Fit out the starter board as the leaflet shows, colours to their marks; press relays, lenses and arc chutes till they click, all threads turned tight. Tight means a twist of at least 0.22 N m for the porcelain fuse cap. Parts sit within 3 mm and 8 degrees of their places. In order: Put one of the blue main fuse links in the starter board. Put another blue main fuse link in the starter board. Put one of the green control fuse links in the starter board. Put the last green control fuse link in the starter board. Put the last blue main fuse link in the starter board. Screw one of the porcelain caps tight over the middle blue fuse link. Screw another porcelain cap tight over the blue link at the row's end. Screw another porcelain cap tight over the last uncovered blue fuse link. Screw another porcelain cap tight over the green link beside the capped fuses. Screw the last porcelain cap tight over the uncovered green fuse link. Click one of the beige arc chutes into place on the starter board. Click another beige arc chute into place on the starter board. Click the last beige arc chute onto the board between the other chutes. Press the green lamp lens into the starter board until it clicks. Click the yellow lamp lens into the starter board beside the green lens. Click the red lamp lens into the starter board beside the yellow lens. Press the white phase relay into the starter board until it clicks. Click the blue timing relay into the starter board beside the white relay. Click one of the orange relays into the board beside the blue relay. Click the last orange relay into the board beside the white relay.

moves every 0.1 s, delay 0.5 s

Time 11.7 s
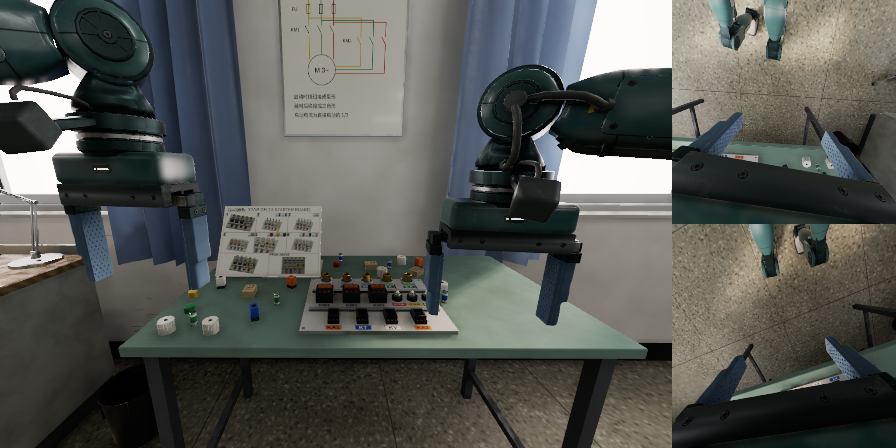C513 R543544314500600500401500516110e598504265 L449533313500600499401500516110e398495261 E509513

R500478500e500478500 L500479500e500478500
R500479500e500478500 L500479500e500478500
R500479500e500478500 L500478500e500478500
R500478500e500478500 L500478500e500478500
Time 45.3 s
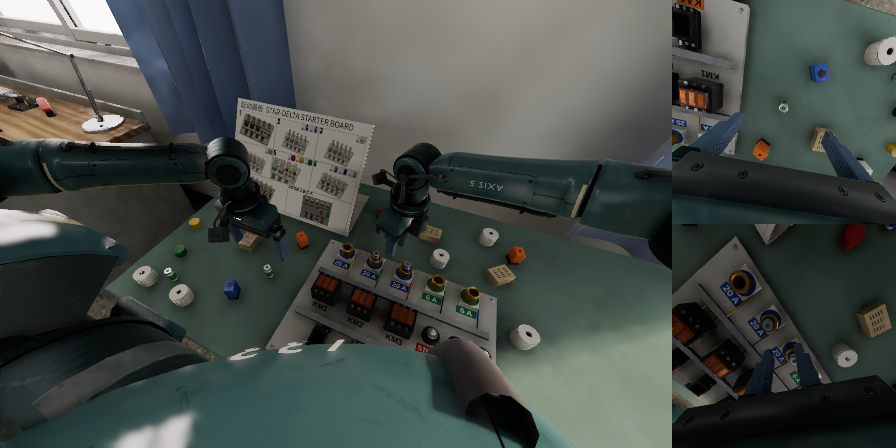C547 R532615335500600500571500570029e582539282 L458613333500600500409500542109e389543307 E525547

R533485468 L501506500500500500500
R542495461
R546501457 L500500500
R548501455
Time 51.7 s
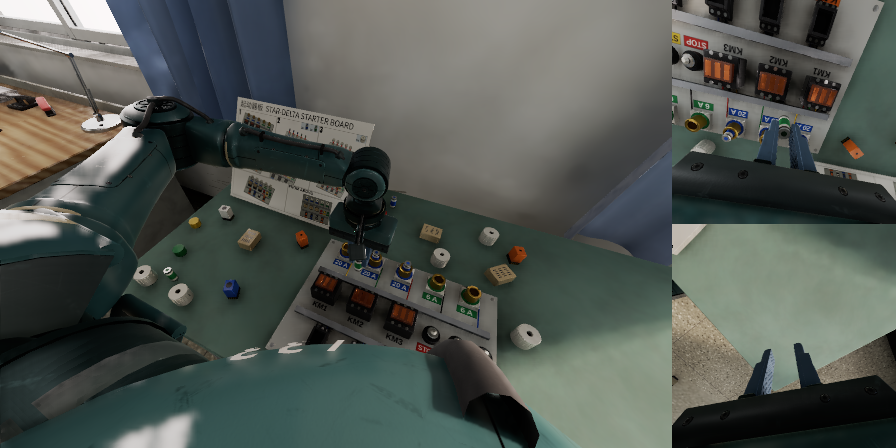C547 R630598243500600500571500570029e619546168 L515611323500600500409500542016e441547335 E525547

L559500492
L553501493
L542506495
L530512497
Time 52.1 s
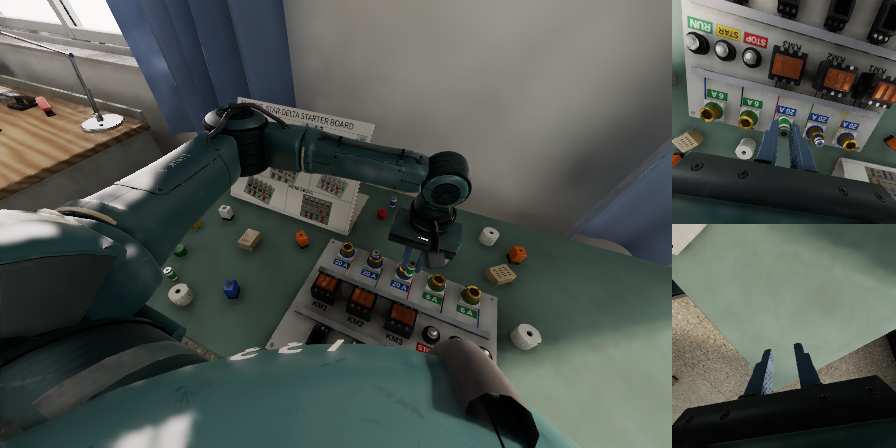C547 R630598243500600500571500570029e619546168 L542611318500600500409500542016e468549334 E525547

L516515500
L507514502
L501508502
L500503501
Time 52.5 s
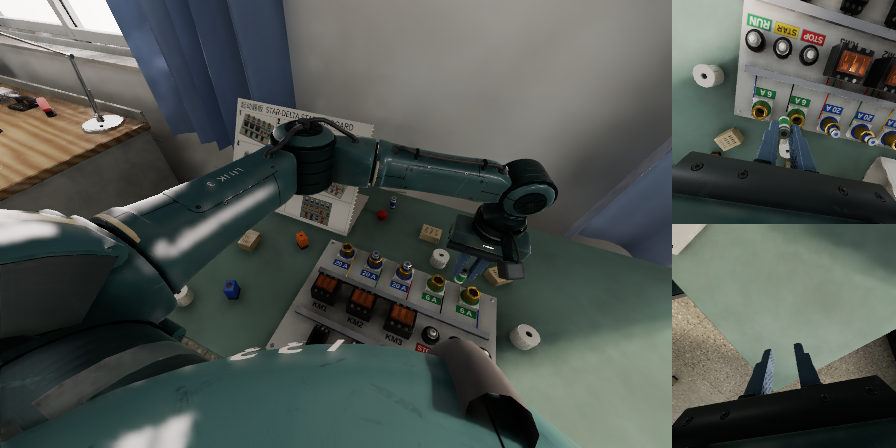C547 R630599243500600500571500570029e619546168 L566612314500600500409500542016e491550324 E525547

hold
hold
hold
hold
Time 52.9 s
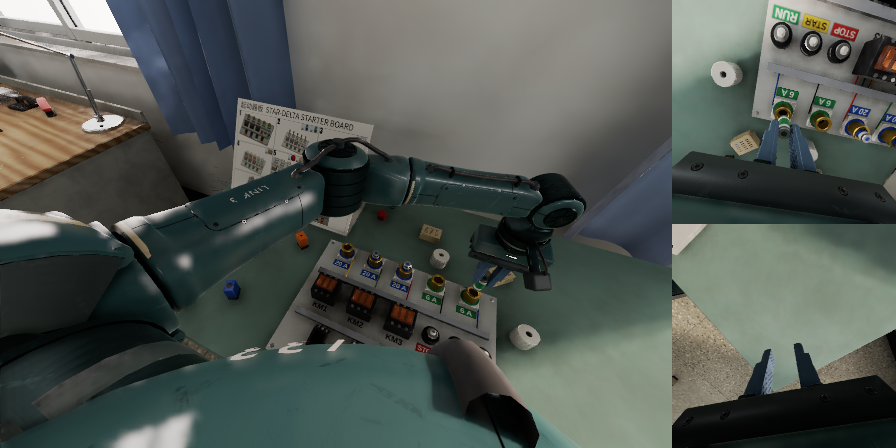C547 R630599243500600500571500570029e619546168 L575617313500600500409500542016e499553317 E525547

hold
L500507500e502500499
L501514500
L502517500
L501516499
L500515500
L500512500
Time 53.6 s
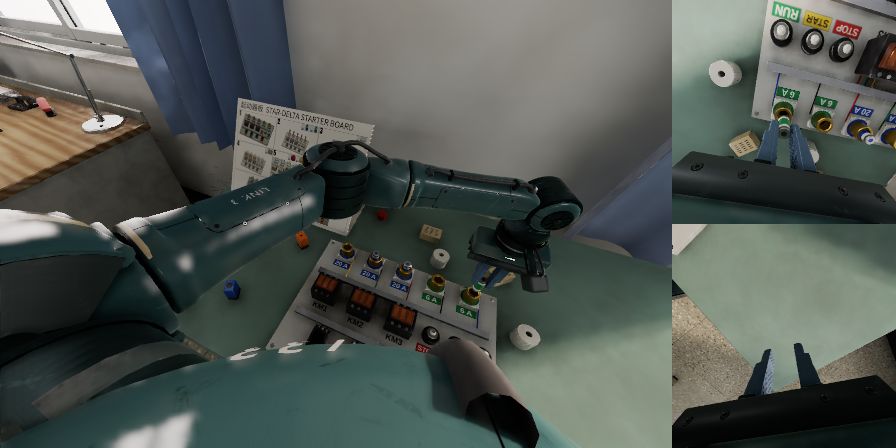C547 R630599243500600500571500570029e619546168 L575618313501600500409501542016e499553317 E525547

L500508500
hold
L500500500
hold
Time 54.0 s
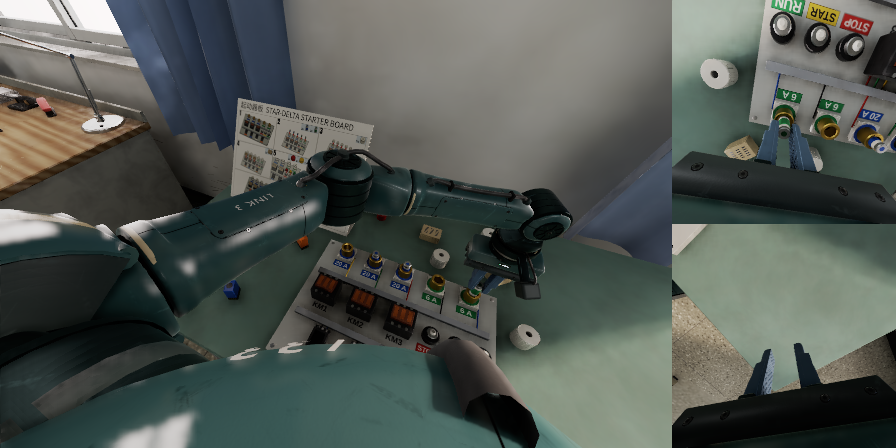C547 R630599243500600500571500570029e619546168 L575624313500600500409501542016e500556315 E525547

L500500500500500500513
hold
L500499500
hold
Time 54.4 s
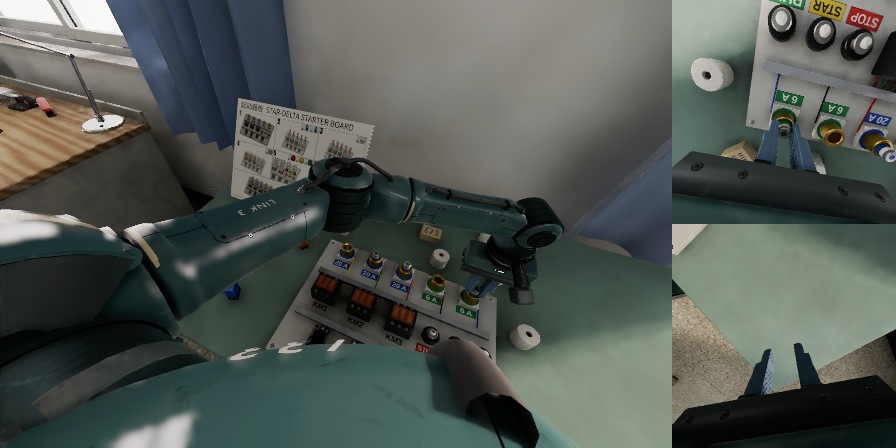C547 R630599243500600500571500570029e619546168 L575627313501600500409501542016e501558315 E525547

hold
hold
L498490500
L493481501500500500510
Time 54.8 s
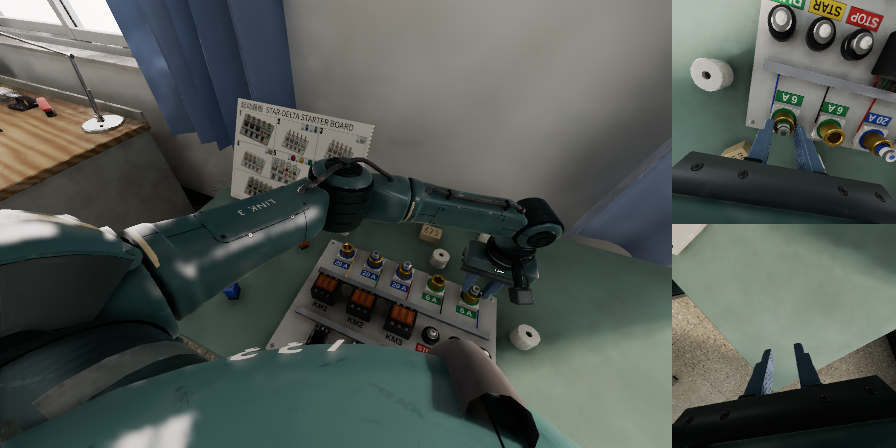C547 R630599243500600500571500570029e619546168 L575627313501600500409500542029e500558315 E525547

L479478502
L464483503e467489527
L450490504e453490531
L440497505
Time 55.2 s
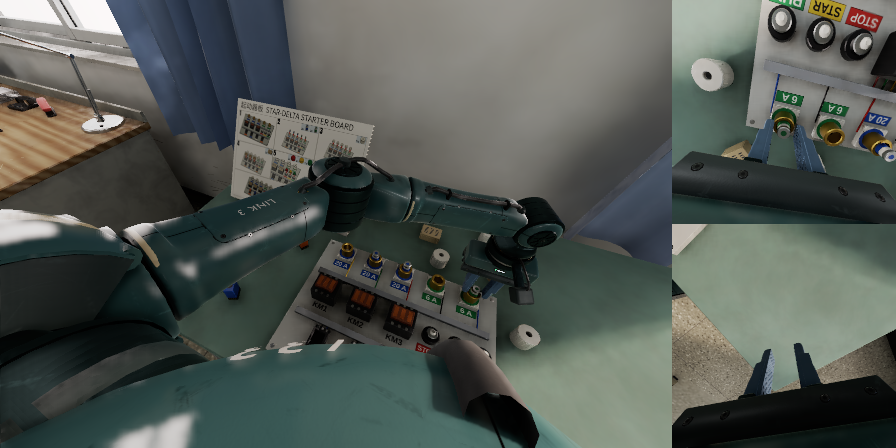C547 R630599243500600500571500570029e619546168 L575627313501600500409500542029e500557315 E525547

L434501505499500501500
L434502505
L434502505
L434502505e437494509
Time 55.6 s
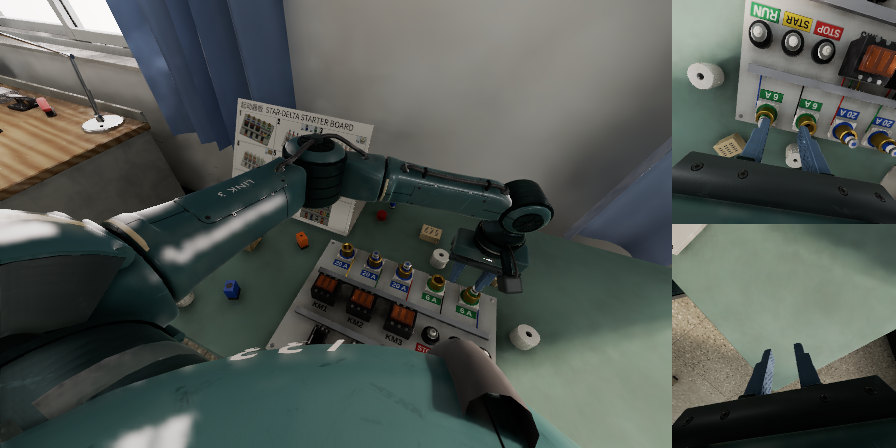C547 R630599243500600500571500570029e619546168 L565619314501600500409501542039e492553322 E525547

L434501505
L434501505
L435502505
L435502505
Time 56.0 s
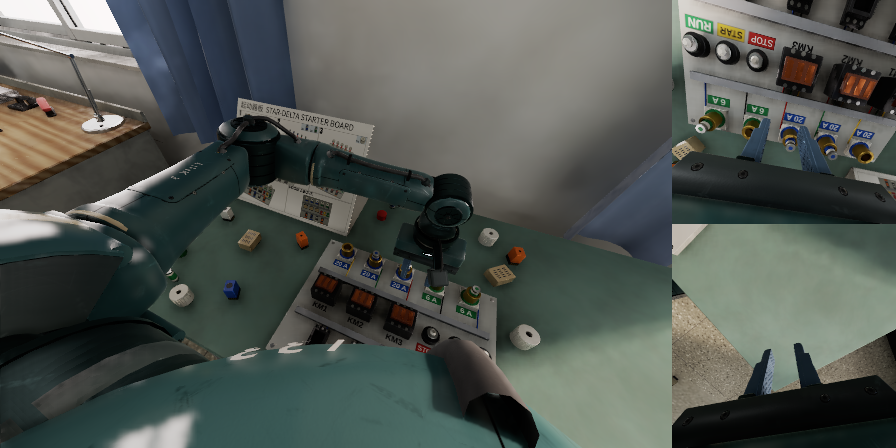C547 R630599243500600500571500570029e619546168 L538618317501600500409501542039e468552333 E525547

L435501505
L435501506e435489473
L435501505
L435501505
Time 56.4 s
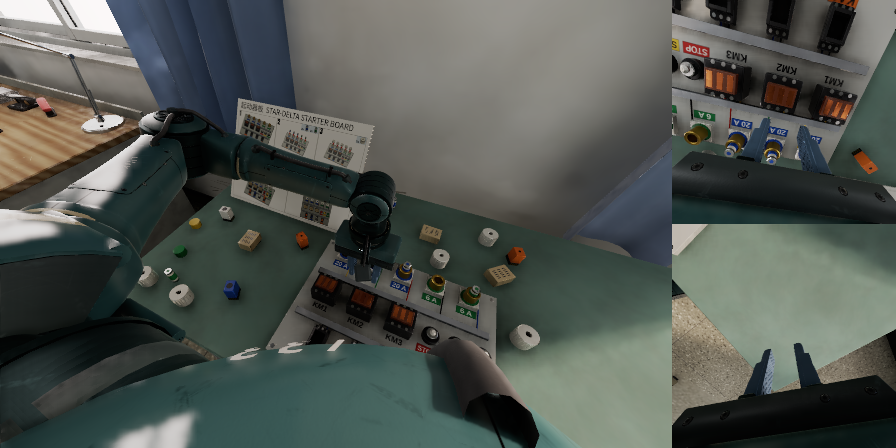C547 R630599243500600500571500570029e619546168 L511619319501600500409501542039e441550335 E525547

L436501505500500500500
L436501506
L437500506
L436500506
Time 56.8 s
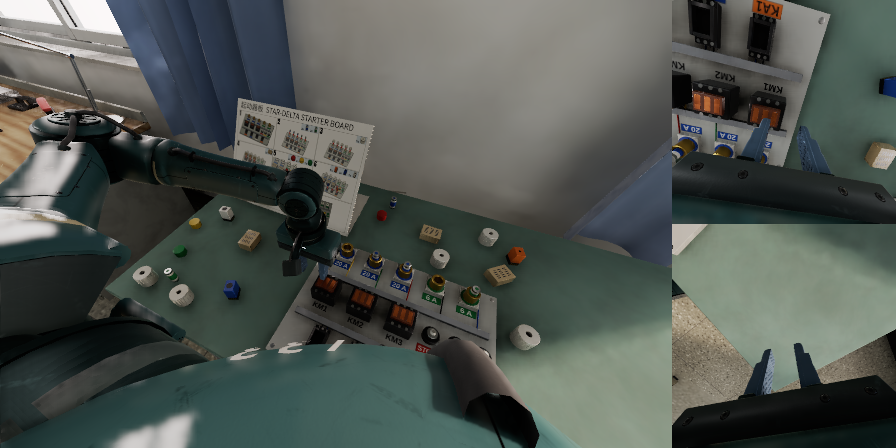C547 R630599243500600500571500570029e619546168 L484619322501600500409501542039e414547327 E525547

L436501506
L436501506
L436501507e483493451
L436501506e488495455
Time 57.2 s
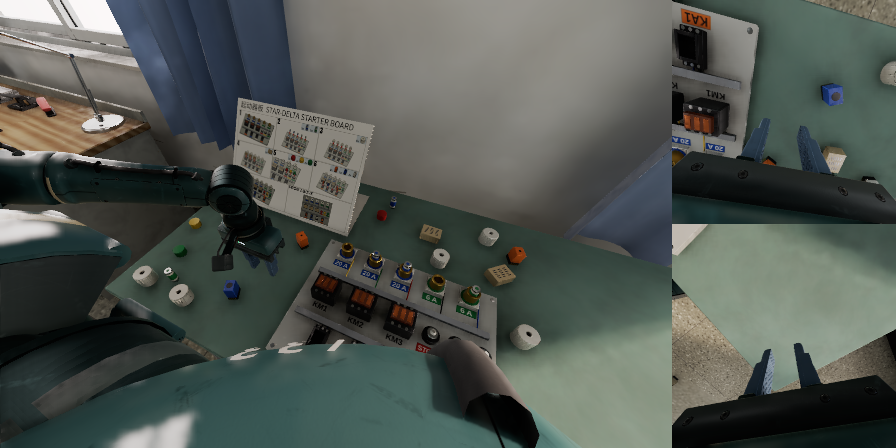C547 R630599243500600500571500570029e619546168 L457619324501600500410501543039e389544307 E525547

L441500506501500500500e493496463
L446501505e496496472
L457506504
L468511503
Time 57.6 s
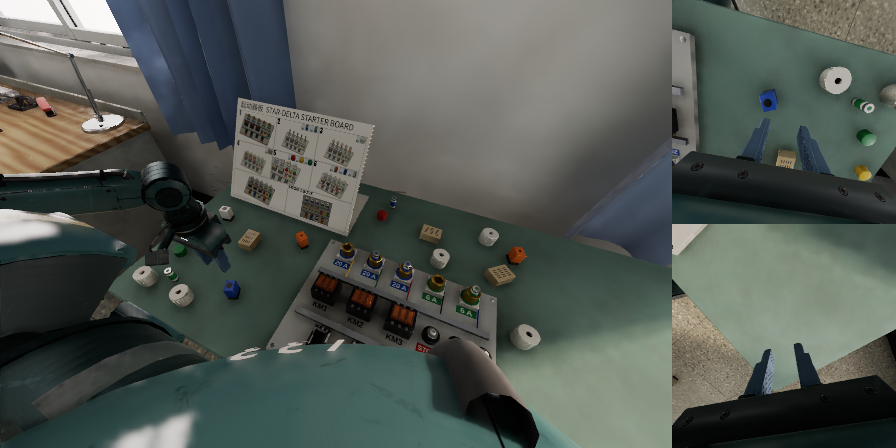C547 R630599243500600500571500570029e619546168 L430619327501600499409501542039e376540284 E525547

L481513502
L492513501
L499508501
hold
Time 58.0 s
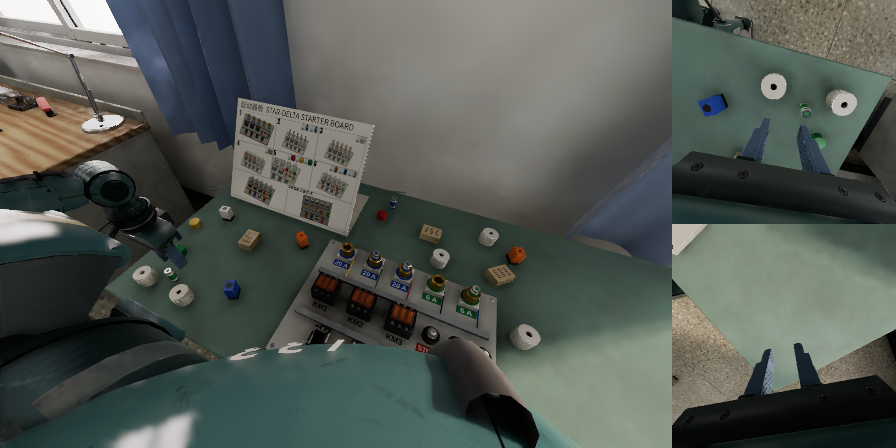C547 R630599243500600500571500570029e619546168 L406619329501600500409501542039e373538268 E525547

L500500500
hold
hold
L500509499500500500490
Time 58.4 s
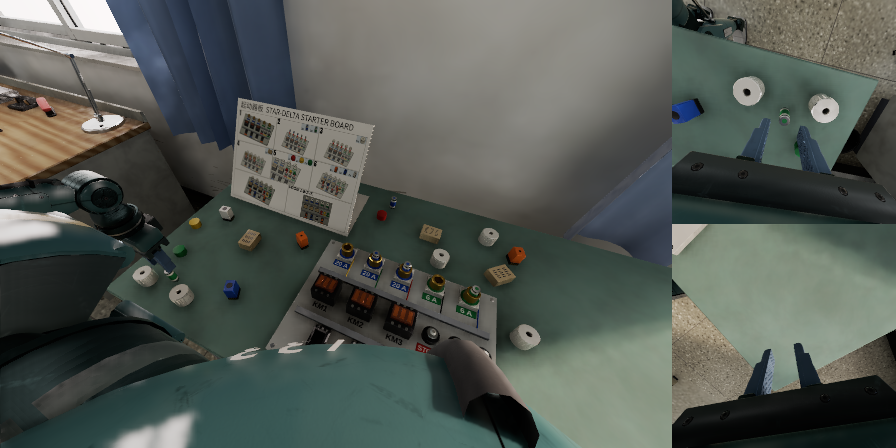C547 R630599243500600500571500570029e619546168 L400625330501600500410501543039e373537266 E525547

L499518499
L499520499
L499515499
L500508499
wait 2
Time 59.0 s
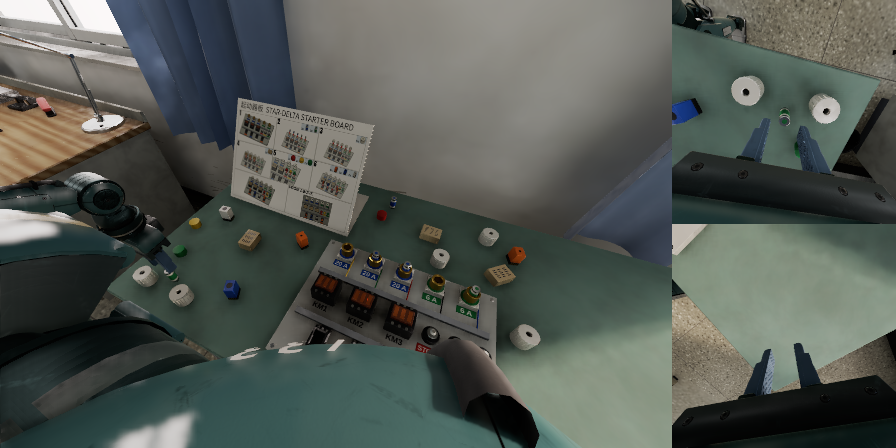C547 R630599243500600500571500570029e619546168 L400626330501600500410501543037e373537267 E525547

L500500500500500500471
hold
hold
hold
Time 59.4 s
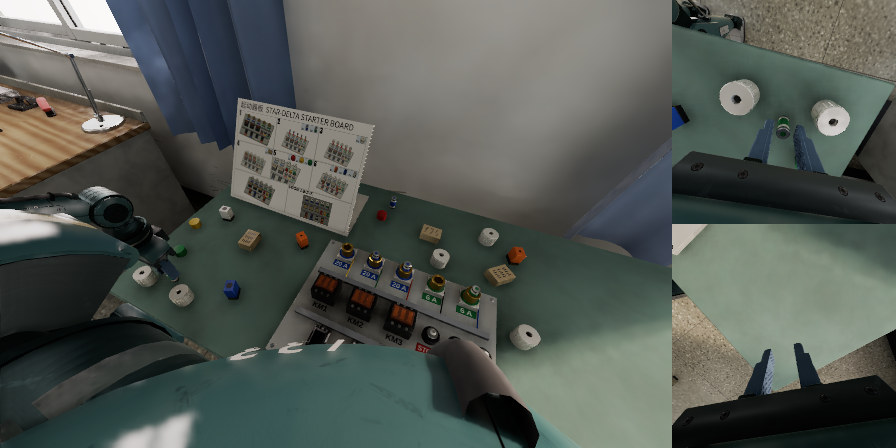C547 R630599243500600500571500570029e619546168 L399632329501600500410501543029e373538270 E525547

hold
hold
hold
hold
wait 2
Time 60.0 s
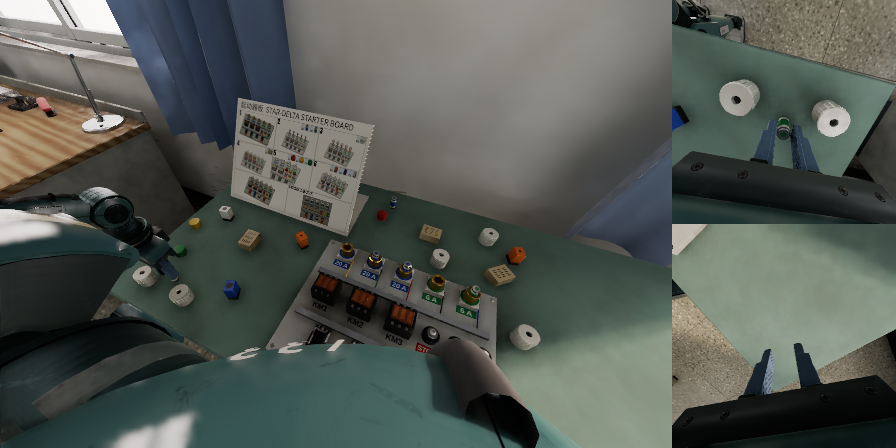C547 R630599243500600500571500570029e619546168 L399633329501600500410501543017e373538270 E525547

L500490500
L500478500e499501489
L501465500e498500482
L505458499e499500484
L516463498e500499493
L530474498e501500505
L547487498e502503519
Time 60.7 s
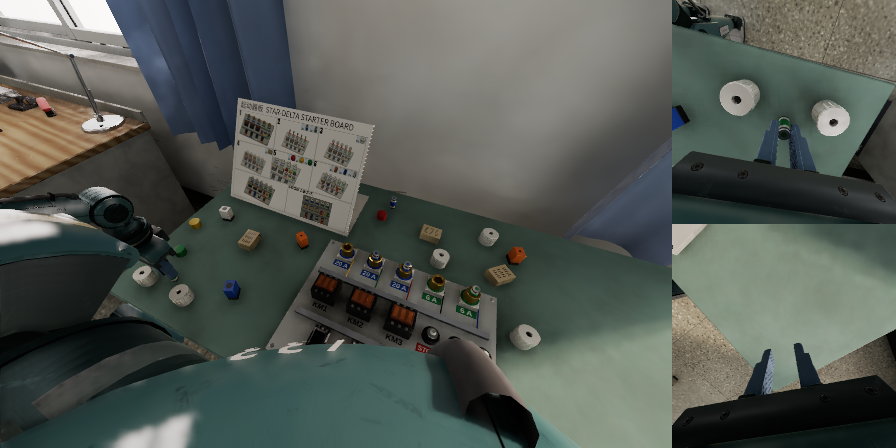C547 R630599243500600500571500570029e619546168 L399631329501600500410501543016e373537270 E525547

L558495497e504505531
L563499497e507506540
L564500496
L565500496499500500500
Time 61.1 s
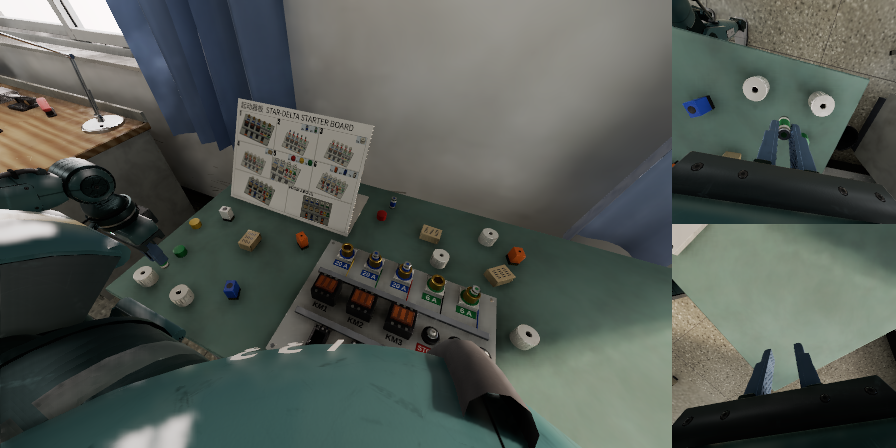C547 R630599243500600500571500570029e619546168 L402616329501600500409501542016e372538263 E525547

L564499496
L564499497
L564500497
L564500497
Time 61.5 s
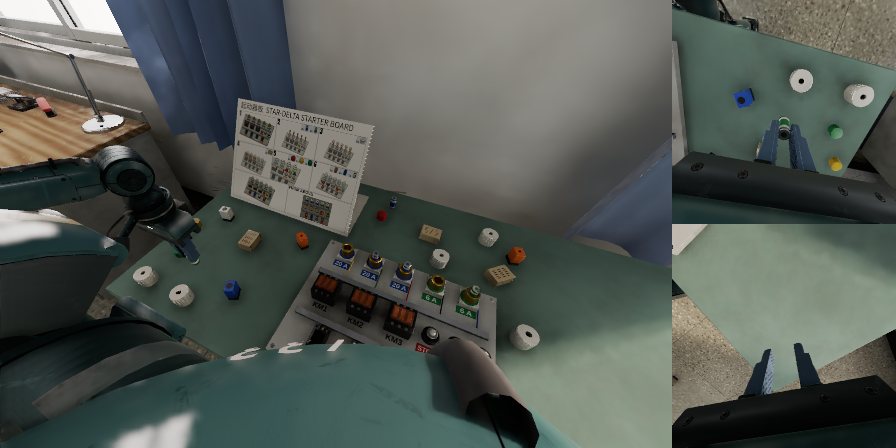C547 R630599243500600500571500570029e619546168 L424613328500600500409500542016e374539275 E525547

L563500497e548504553
L563499497e557504549
L564498498e560504543
L564499497
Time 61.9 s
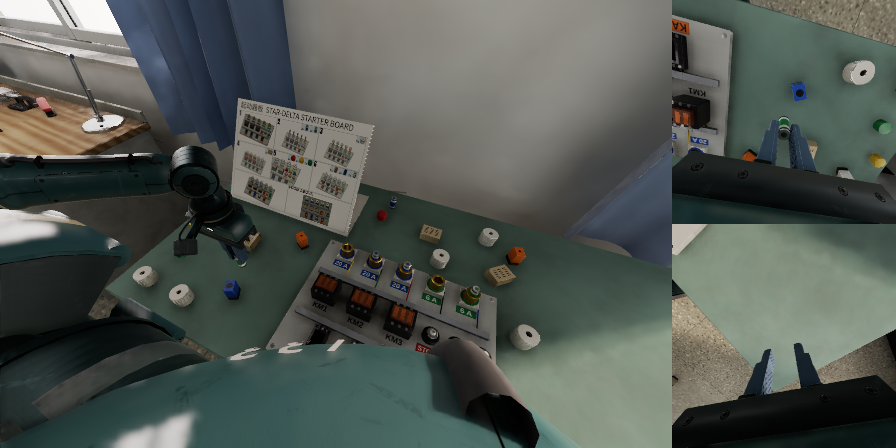C547 R630599243500600500571500570029e619546168 L451612326500600500409500542016e383542298 E525547

L564499497
L564500497
L564500498
L564499498e564501510
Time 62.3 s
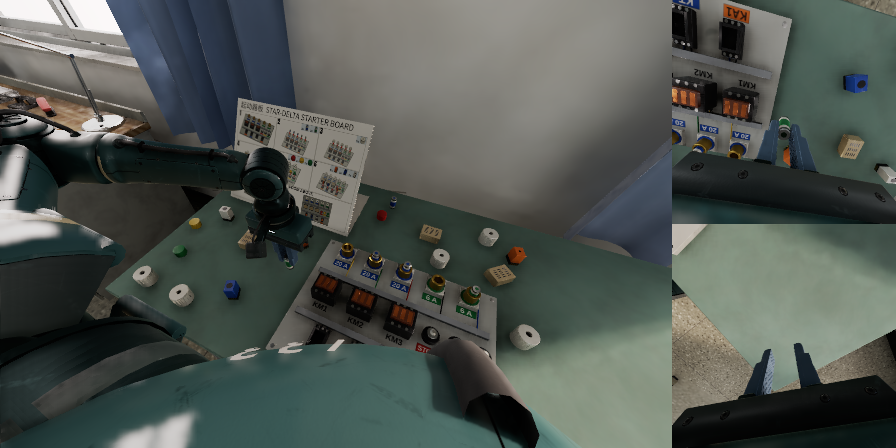C547 R630599243500600500571500570029e619546168 L478612325500600500409500542016e404545321 E525547

L564499497
L564499498
L564499498
L560499498
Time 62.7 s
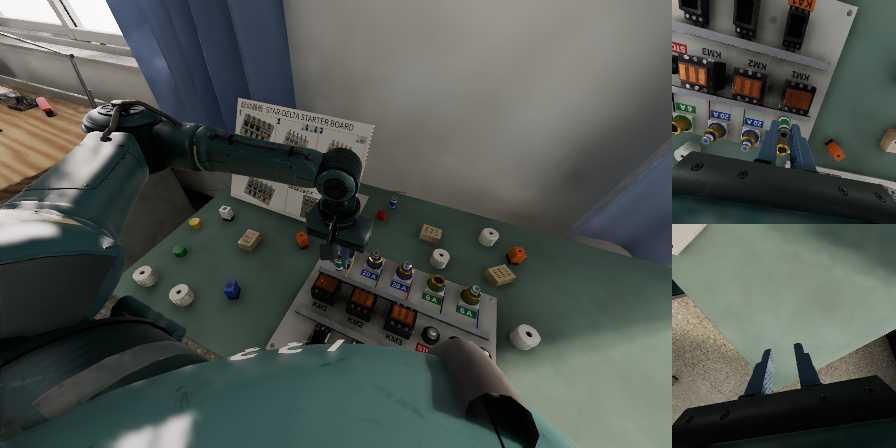C547 R630599243500600500571500570029e619546168 L505612323500600500409500542016e430547333 E525547

L554501498
L542507500
L530514500e529504488
L516516501
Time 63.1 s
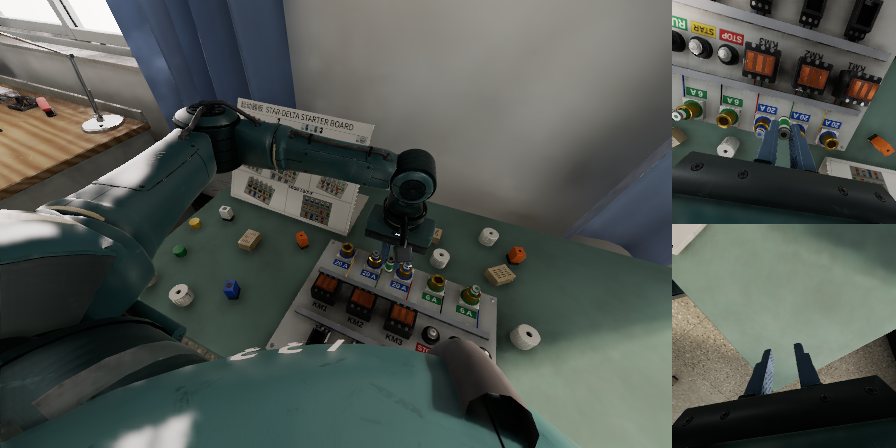C547 R630599243500600500571500570029e619546168 L531612322500600500409500542016e457548335 E525547

L506513502
L501508502
hold
hold
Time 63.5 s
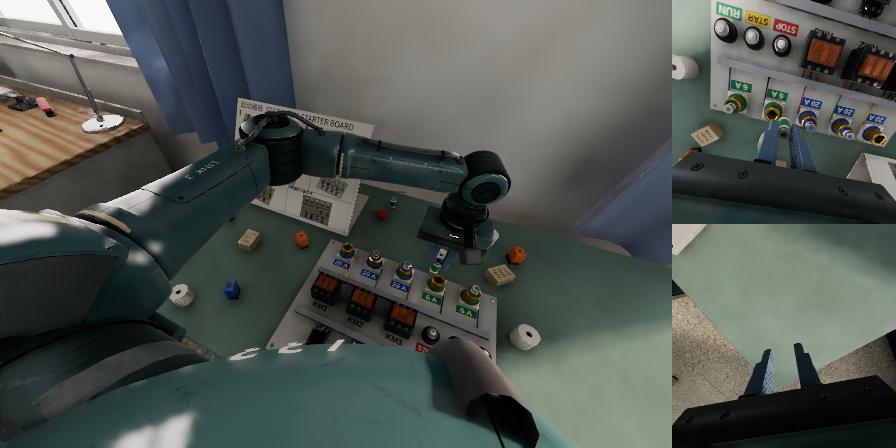C547 R630599243500600500571500570029e619546168 L554613321500600499409500542016e479550330 E525547

hold
hold
hold
hold
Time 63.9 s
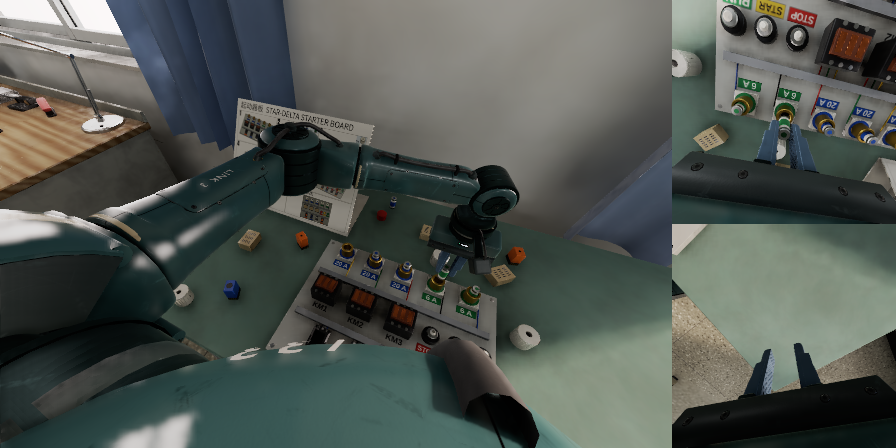C547 R630599243500600500571500570029e619546168 L558618321501600500409501542016e483552328 E525547

L500507500
L499513501
L499517501
L500515501
L500515499
L500513500
L500507500
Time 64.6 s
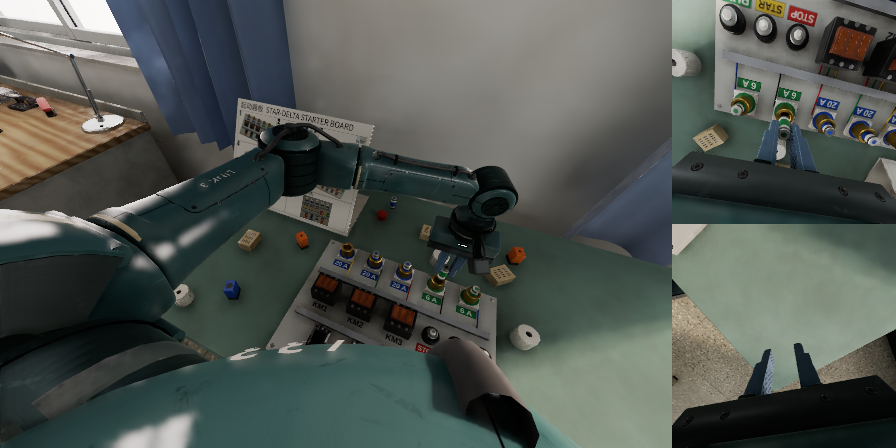C547 R630599243500600500571500570029e619546168 L558619321501600500409501542016e483553328 E525547

hold
L500500500
hold
L500500500500500501513
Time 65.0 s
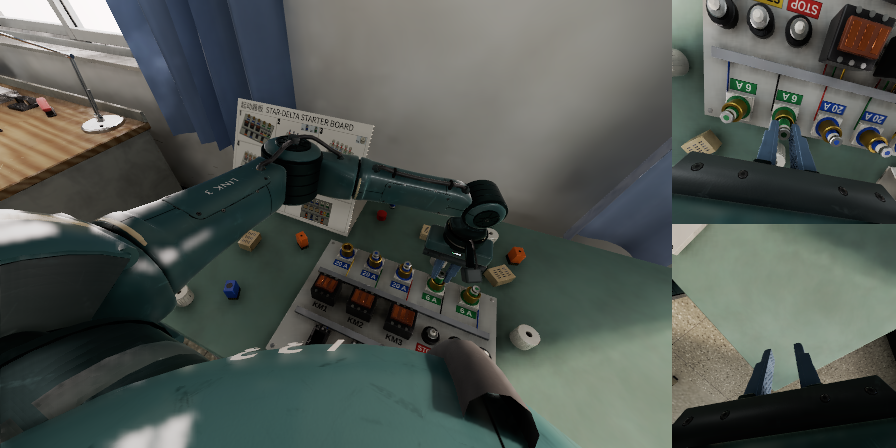C547 R630599243500600500571500570029e619546168 L558626321501600500409501542016e483556327 E525547

hold
L500499500
hold
hold
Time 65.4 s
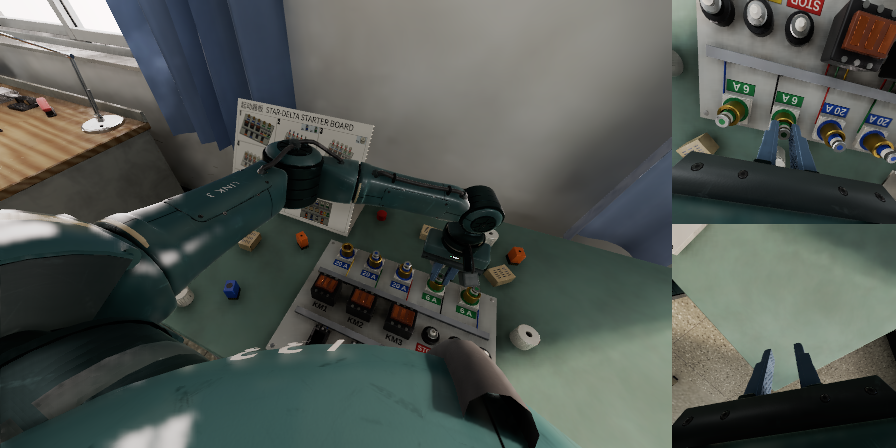C547 R630599243500600500571500570029e619546168 L558628321501600500409501542016e484557326 E525547

hold
hold
hold
L500491501500502500500
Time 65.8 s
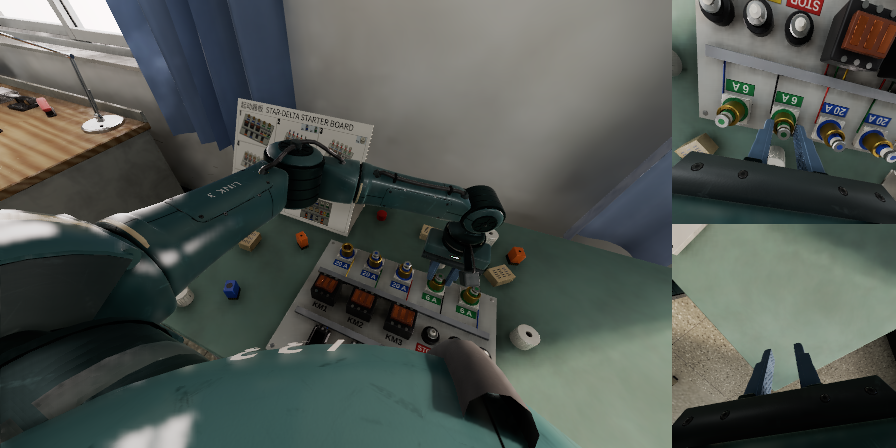C547 R630599243500600500571500570029e619546168 L558628321500600500409500542029e484557326 E525547

L499483504499506500500
L497479513497515501500
L494482522496526503510
L492489532495537506500
L490495539494546508500e516490494
L489498542495550509500
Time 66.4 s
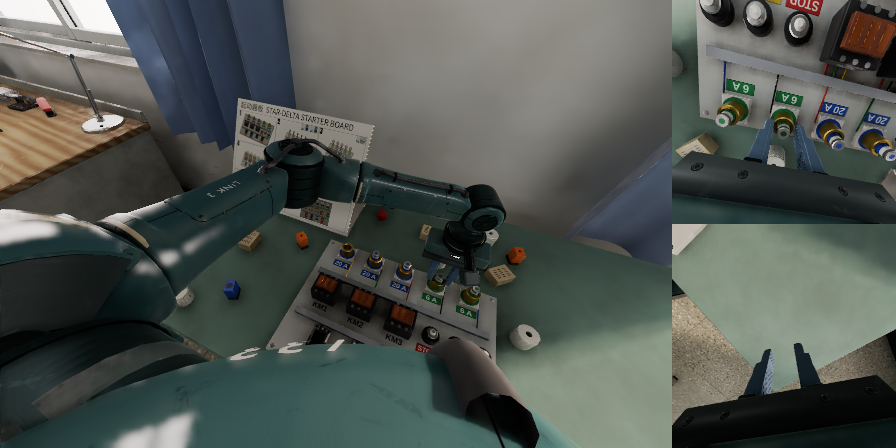C547 R630599243500600500571500570029e619546168 L558626321500600500410500543029e484557326 E525547

L489499544497551510500
L489500545499551511500
L489500547501552511500
L489499547503552511500
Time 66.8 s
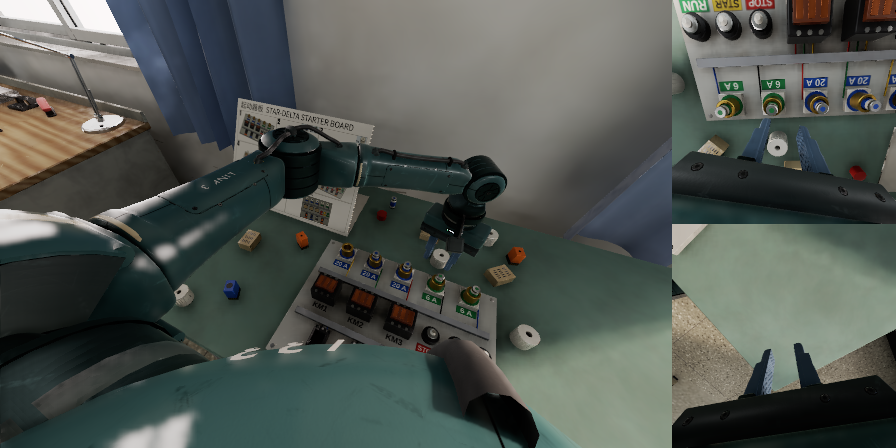C547 R630599243500600500571500570029e619546168 L556619330495600495430500571039e484553327 E525547

L489499547505552511500
L491499548507551510500e497495502
L494499551509551509500
L496499549510549507500
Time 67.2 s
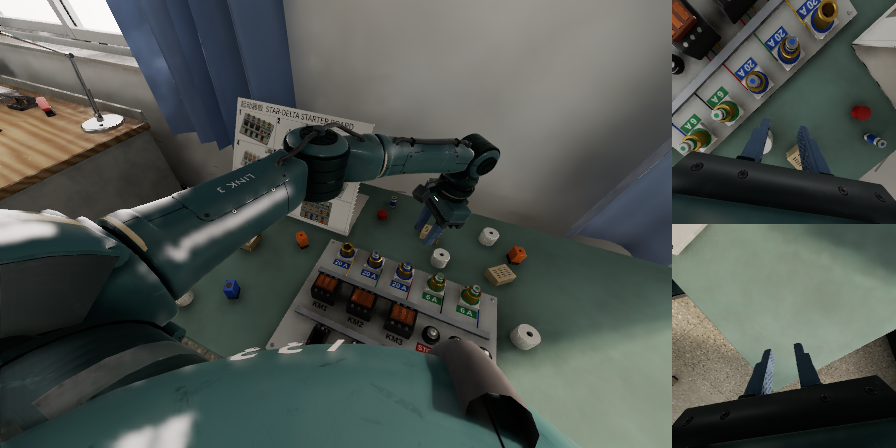C547 R630598243500600500571500570029e619546168 L551618347478598498493500600039e494550321 E525547

L497500544510546505500
L497499538509541503500
L498500531508535502500
L499504525506528501500
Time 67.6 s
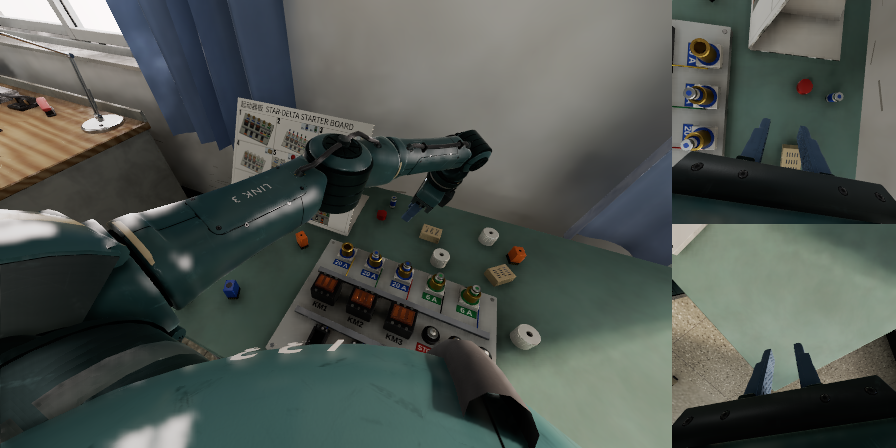C547 R630599243500600500571500570029e619546168 L547618367471593522562500578039e499550318 E525547

L500509518505521500500
L500512511503512499500
L500512505501506499500
L500506502
